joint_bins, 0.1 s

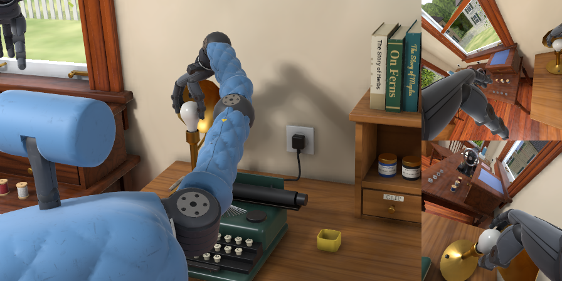R joints -52 139 76 34 118 -74 -31, 726 -450 260, 0 1 -100, 92 39 0, 69, tips 17 4 124, 27 89 125, 6 89 125, -13 40 67. L joints 161 -2 -85 48 -78 106 -128, 498 -12 534, 0 0 -100, -100 0 0, 96, tips 17 13 122, 29 -106 123, 6 -107 125, -18 -107 121. Torso joints 188. Camera -1012 70 911, 88 -29 -38, -34 -94 -6

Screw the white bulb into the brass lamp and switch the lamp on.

128 128 128 128 128 128 128 179 128 130 128 128 126 128 128 127 128 128 128 128 128 128 128 128 128 128 128 255 128 128 128 128 128 128 128 128 128 128 128 128 128
